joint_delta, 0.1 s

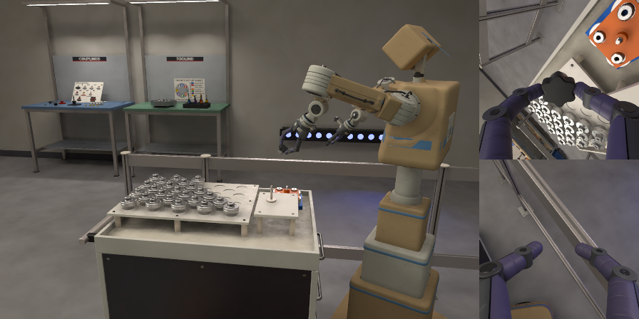R joints 99 48 -116 120 -60 -46 -105, 480 -322 161, 66 -11 -74, -16 -99 0, 38, tips 0 -28 146, 0 27 147. L joints 116 39 -112 126 -70 -25 154, 469 252 253, 62 -1 -78, -73 35 -59, 33, tips 0 25 145, 0 -25 146. Torso joints 568. Base. Camera -233 1586 623, 56 -79 -27, -82 -58 0

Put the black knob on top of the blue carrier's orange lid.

R500500500500500500500499t500500500i500500500 L481472503451486562546485t500477490i500534485 B500500500
